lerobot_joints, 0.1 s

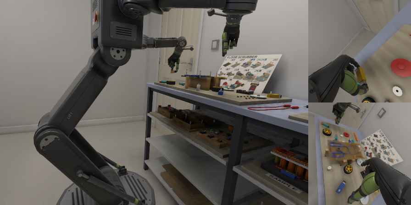R joints 82 52 -69 99 86 -68 1, 529 -189 1046, -1 0 -100, 72 69 0, 72, tips 15 -12 123, 15 105 124, 6 43 74, -10 40 66, -21 38 60. L joints 76 33 -72 67 48 -110 107, 582 320 938, -9 -11 -99, -11 -99 12, 41, tips 15 -8 124, 14 -83 126, 7 -45 63, -10 -43 56, -22 -42 51. Torso joints 430. Base. Camera -198 -823 957, 47 86 -20, 88 -46 6
{"right_j1.pos": 82.0, "right_j2.pos": 52.1, "right_j3.pos": -68.9, "right_j4.pos": 98.5, "right_j5.pos": 86.5, "right_j6.pos": -68.5, "right_j7.pos": 1.3, "right_grip.pos": 75, "right_thumb_x.pos": 15.1, "right_thumb_y.pos": -12.3, "right_thumb_z.pos": 123.0, "right_index_x.pos": 14.9, "right_index_y.pos": 105.4, "right_index_z.pos": 123.6, "right_middle_x.pos": 6.1, "right_middle_y.pos": 43.3, "right_middle_z.pos": 74.4, "right_ring_x.pos": -10.0, "right_ring_y.pos": 39.9, "right_ring_z.pos": 66.1, "right_little_x.pos": -21.2, "right_little_y.pos": 38.5, "right_little_z.pos": 60.3, "left_j1.pos": 75.8, "left_j2.pos": 33.0, "left_j3.pos": -71.5, "left_j4.pos": 66.8, "left_j5.pos": 47.8, "left_j6.pos": -109.6, "left_j7.pos": 107.2, "left_grip.pos": 43, "left_thumb_x.pos": 15.2, "left_thumb_y.pos": -7.8, "left_thumb_z.pos": 124.4, "left_index_x.pos": 14.4, "left_index_y.pos": -82.8, "left_index_z.pos": 125.6, "left_middle_x.pos": 6.7, "left_middle_y.pos": -44.6, "left_middle_z.pos": 62.7, "left_ring_x.pos": -10.1, "left_ring_y.pos": -43.4, "left_ring_z.pos": 55.7, "left_little_x.pos": -21.8, "left_little_y.pos": -41.7, "left_little_z.pos": 51.3, "t1.pos": 430.4, "forward.pos": 0.0, "left.pos": 0.0, "turn_left.pos": 0.0}

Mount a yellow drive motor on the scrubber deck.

{"right_j1.pos": 82.0, "right_j2.pos": 52.0, "right_j3.pos": -68.9, "right_j4.pos": 98.4, "right_j5.pos": 86.5, "right_j6.pos": -68.5, "right_j7.pos": 1.2, "right_grip.pos": 75, "right_thumb_x.pos": 14.9, "right_thumb_y.pos": -12.0, "right_thumb_z.pos": 123.1, "right_index_x.pos": 14.8, "right_index_y.pos": 105.7, "right_index_z.pos": 124.2, "right_middle_x.pos": 6.1, "right_middle_y.pos": 43.3, "right_middle_z.pos": 74.3, "right_ring_x.pos": -10.1, "right_ring_y.pos": 40.0, "right_ring_z.pos": 65.9, "right_little_x.pos": -20.6, "right_little_y.pos": 38.5, "right_little_z.pos": 60.7, "left_j1.pos": 72.8, "left_j2.pos": 36.9, "left_j3.pos": -67.1, "left_j4.pos": 76.6, "left_j5.pos": 49.2, "left_j6.pos": -99.7, "left_j7.pos": 105.1, "left_grip.pos": 27, "left_thumb_x.pos": 16.0, "left_thumb_y.pos": -26.4, "left_thumb_z.pos": 122.5, "left_index_x.pos": 16.0, "left_index_y.pos": -65.0, "left_index_z.pos": 123.6, "left_middle_x.pos": 6.7, "left_middle_y.pos": -44.6, "left_middle_z.pos": 62.6, "left_ring_x.pos": -10.2, "left_ring_y.pos": -43.7, "left_ring_z.pos": 55.5, "left_little_x.pos": -21.4, "left_little_y.pos": -41.6, "left_little_z.pos": 51.4, "t1.pos": 430.3, "forward.pos": 0.2, "left.pos": 0.0, "turn_left.pos": 0.0}
